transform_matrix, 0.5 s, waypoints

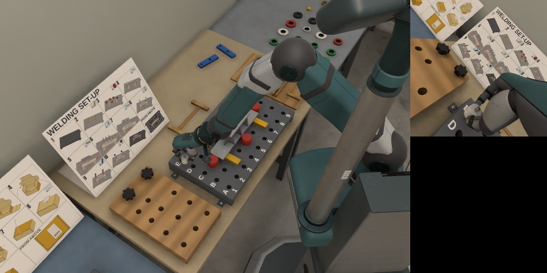R 273 502 932, 0 1 -100, 42 91 1, 9, tips 15 29 124, 15 64 125, 7 44 66. Base. Camera -473 476 2050, 60 -4 -80, -6 -100 0
matrix: -0.906 0.423 0.001 0.273 0.423 0.906 0.011 0.502 0.004 0.010 -1.000 0.932; gripper: 0.009; thumb: 0.015 0.029 0.124; index: 0.015 0.064 0.125; middle: 0.007 0.044 0.066
base: 0.000 0.000 0.000

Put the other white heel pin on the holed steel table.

matrix: -0.807 0.591 0.013 0.376 0.591 0.806 0.018 0.458 0.000 0.022 -1.000 0.925; gripper: 0.000; thumb: 0.016 0.042 0.121; index: 0.017 0.051 0.122; middle: 0.007 0.045 0.063
